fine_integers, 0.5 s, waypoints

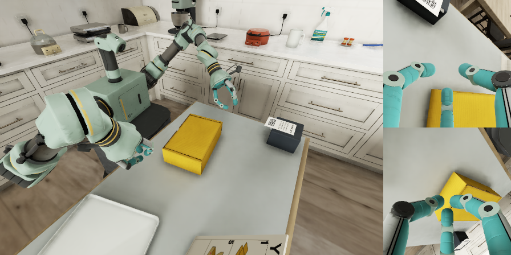R 449 -334 178, -1 47 -89, -2 88 47, 10, tips 0 -13 147, 11 6 146, -11 7 146. L 602 75 156, 67 -39 -63, 47 -44 77, 38, tips 0 27 147, 23 -14 147, -23 -14 147. Base. Camera 726 -570 555, -34 69 -64, 90 44 -1
44943,-33421,17759,388,-30454,-7521,1020,0,-1314,14669,1130,639,14635,-1134,672,14626,60206,7534,15609,21047,10082,6204,3769,0,2665,14679,2328,-1354,14682,-2331,-1352,14690,0,0,0

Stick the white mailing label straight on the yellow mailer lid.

44939,-33399,17776,388,-30456,-7513,1046,0,-1277,14616,1182,626,14631,-1193,709,14706,68065,10652,12883,23571,6162,12300,3749,0,2688,14686,2321,-1311,14692,-2294,-1391,14702,7,2,0
